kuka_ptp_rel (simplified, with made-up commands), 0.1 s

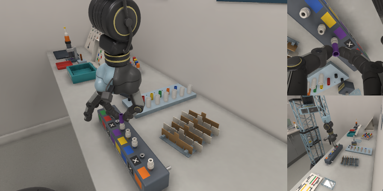R joints 32 68 9 115 -41 1 -128, 531 -160 118, 2 14 -99, -78 62 8, 7, tips 0 -15 175, 30 94 176, 0 15 177, -30 98 175. Torso joints 858. Base. Camera 405 -584 434, 37 78 -50, 90 -44 -2

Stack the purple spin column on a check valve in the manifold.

GRIP(7.9)
SET_middle({middle_x 0.0, middle_y 1.4, middle_z -0.8})
